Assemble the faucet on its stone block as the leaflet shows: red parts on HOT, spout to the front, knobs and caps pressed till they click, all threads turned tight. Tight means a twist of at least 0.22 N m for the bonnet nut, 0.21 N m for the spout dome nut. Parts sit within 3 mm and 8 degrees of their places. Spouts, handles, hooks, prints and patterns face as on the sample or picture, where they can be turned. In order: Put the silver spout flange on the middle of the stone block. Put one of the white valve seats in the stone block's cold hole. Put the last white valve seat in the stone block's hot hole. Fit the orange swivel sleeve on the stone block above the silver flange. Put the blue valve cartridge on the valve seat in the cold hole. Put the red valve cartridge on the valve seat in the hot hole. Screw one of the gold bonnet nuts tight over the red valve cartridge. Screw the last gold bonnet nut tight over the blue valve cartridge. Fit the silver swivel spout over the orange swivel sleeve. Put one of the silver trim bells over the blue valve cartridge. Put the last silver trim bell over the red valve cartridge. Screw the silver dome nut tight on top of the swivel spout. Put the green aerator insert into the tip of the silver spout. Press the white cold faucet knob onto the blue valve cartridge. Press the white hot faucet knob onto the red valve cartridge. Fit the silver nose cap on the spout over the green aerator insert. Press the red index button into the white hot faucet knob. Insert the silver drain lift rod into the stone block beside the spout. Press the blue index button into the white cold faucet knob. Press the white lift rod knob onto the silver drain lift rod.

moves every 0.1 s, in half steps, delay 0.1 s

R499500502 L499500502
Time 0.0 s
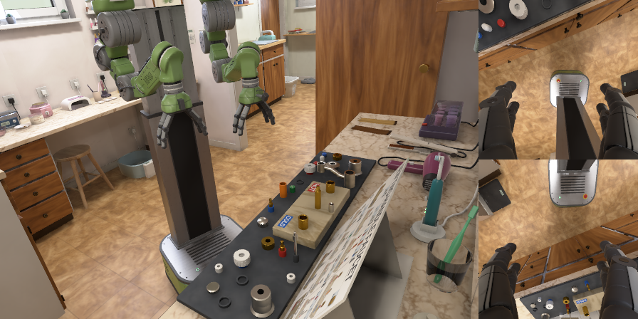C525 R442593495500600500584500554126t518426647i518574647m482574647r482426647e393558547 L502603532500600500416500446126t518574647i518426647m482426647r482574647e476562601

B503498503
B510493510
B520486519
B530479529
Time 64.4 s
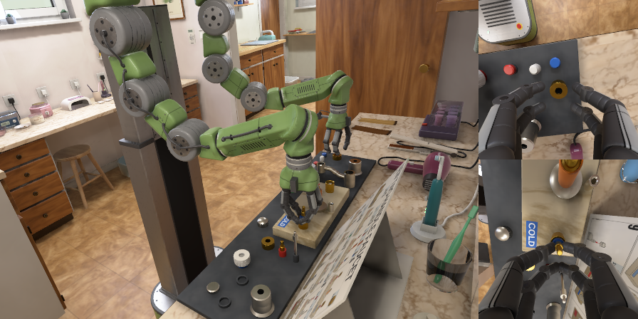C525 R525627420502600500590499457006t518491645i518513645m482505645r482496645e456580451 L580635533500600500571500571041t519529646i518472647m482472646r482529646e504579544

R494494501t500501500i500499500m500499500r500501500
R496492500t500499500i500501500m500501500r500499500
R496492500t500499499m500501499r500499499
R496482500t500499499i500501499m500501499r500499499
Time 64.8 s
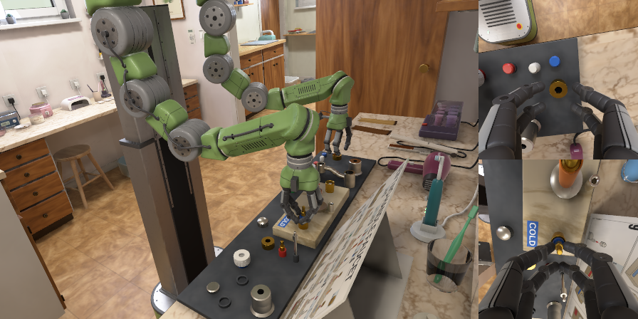C525 R525627420500600500590500456011t518488646i518515646m482508646r482494646e456579451 L581636533500600500571500571041t519529646i518472647m482472646r482529646e504579544

R496470500t500498499i500501499m500502499r500498499
R490452494500496500500t500491501i500508500m500511501r500488501
R480444481500490500500t500486501i500513501m500516501r500482501
R462462457500480500500t500490501i500510501m500514501
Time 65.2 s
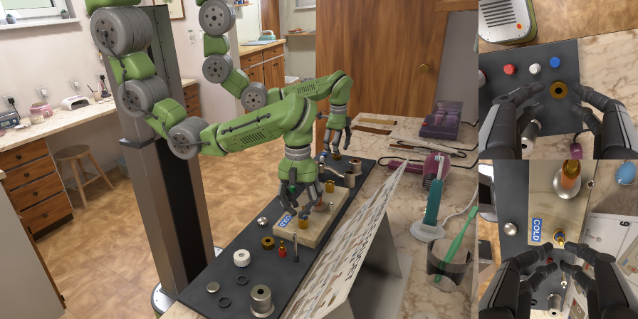C525 R524619419501600500591499458021t518483646i518519646m482514646r482488646e456578451 L581635533500600500571500571041t519529646i518472647m482472646r482529646e504579544

R445490437501472502500i500504500m500509500
R437512430501470502500t500498500m500504500r500496500
R443522436500472500500i500499500r500498500
R463528459500480500500
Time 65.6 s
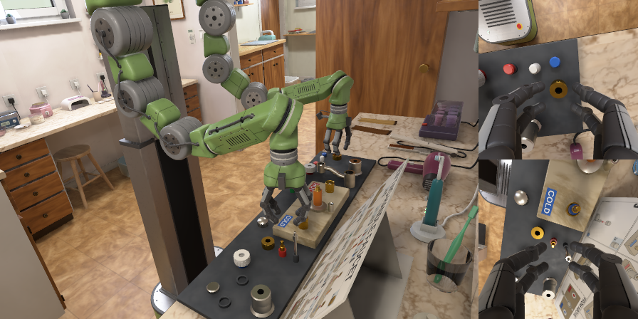C525 R513618406500600500597500476035t518475646i518526646m482525646r482475647e452576448 L581635533500600500571500571041t519529646i518472647m482472646r482529646e504579544

R483526482
R495516496498498501500
hold
hold
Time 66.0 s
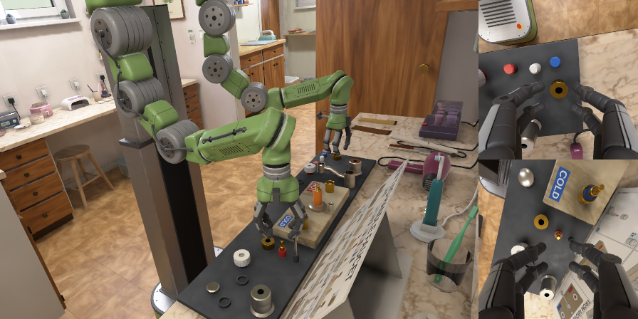C525 R510622402500600500598500483035t518474646i518525646m482525646r482475647e449578447 L581635533500600500571500571041t519529646i518472647m482472646r482529646e504579544

hold
hold
hold
hold
R500536500t500504500i500495500m500496500r500505500
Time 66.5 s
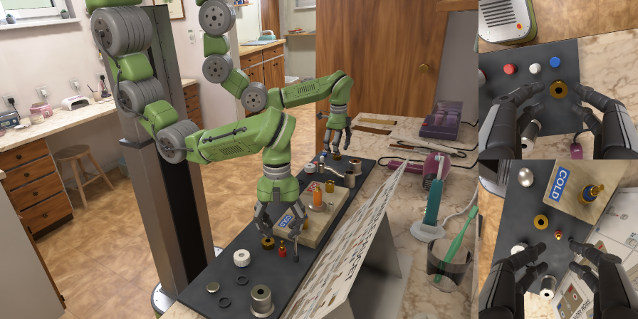C525 R510622402500600500598500483035t518474646i518525646m482525646r482475647e449578447 L581635533500600500571500571041t519529646i518472647m482472646r482529646e504579544

R502568499
R502564499t500504500i500496500r500504500
R502538499t500506498i500490497m500490497r500510497
R500528500t500501500i500499500m500499500r500501500
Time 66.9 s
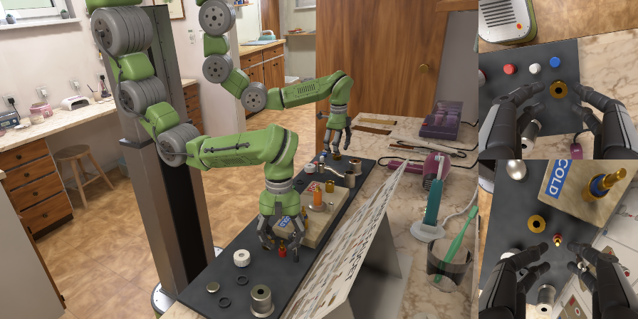C525 R510632402499600500598501482027t518478646i518521646m482522646r482479647e449581447 L581635533500600500571500571041t519529646i518472647m482472646r482529646e504579544

R498526501i500502501m500501501r500498501
R498522501r500496501
R498514501t500499501
R498506501
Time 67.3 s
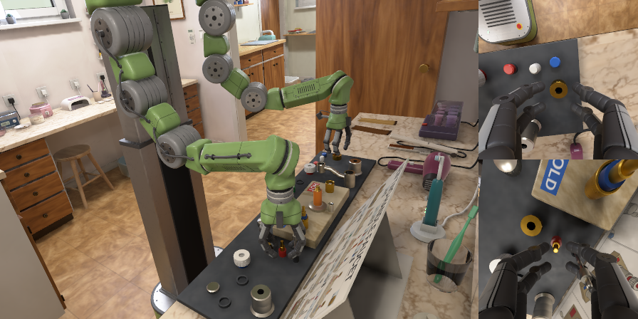C525 R511638402500600500598500482025t518479646i518520647m482520646r482480647e449582447 L581635533500600500571500571041t519529646i518472647m482472646r482529646e504579544

hold
hold
R498500501t500503500i500497500m500497500r500502500
R498502501t500505500i500494500m500495500r500504500
Rt500505500m500495500r500504500
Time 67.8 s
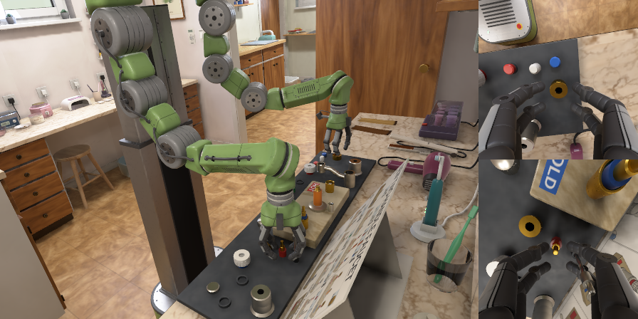C525 R511639402500600500598500482025t518480647i518521647m482520647r482480646e448582448 L581635533500600500571500571041t519529646i518472647m482472646r482529646e504579544

Rt500505500i500494500m500495500r500504500
Rt500505500i500494500m500495500r500504500
Rt500505500i500494500m500495500r500504500
Rt500503500i500497500m500495500r500504501
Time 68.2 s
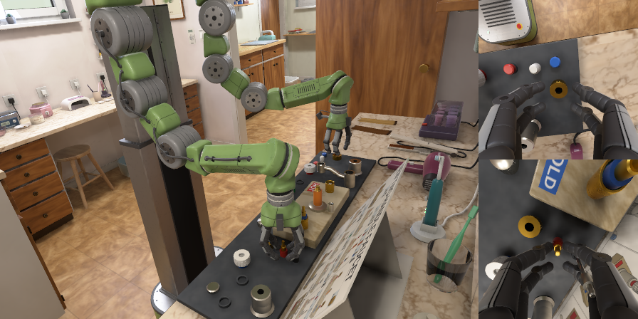C525 R511639402500600500598500483012t518486647i518514647m482514647r482484646e448582448 L581635533500600500571500571041t519529646i518472647m482472646r482529646e504579544

Rt500500499i500499499m500495500r500504500
R497500499t500500499m500494500r500505500
Rm500494500r500506500
Rr500505500
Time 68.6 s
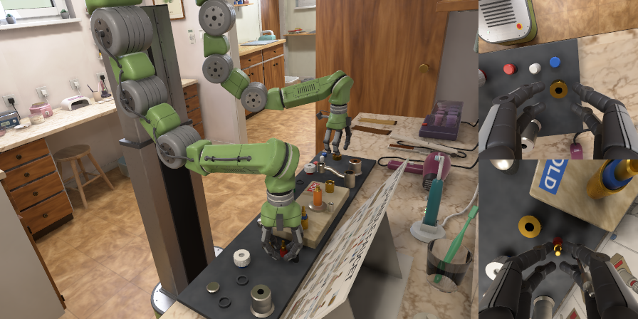C525 R511639402500600500598500482011t518486647i518513647m482508647r482489647e448582448 L581635533500600500571500571041t519529646i518472647m482472646r482529646e504579544

Rm500499500
R498496501t500512495i500482492m500483491r500516491
R498486501t500523488i500467481m500469479r500530480
R498472501t500530482i500459471m500460468r500539470
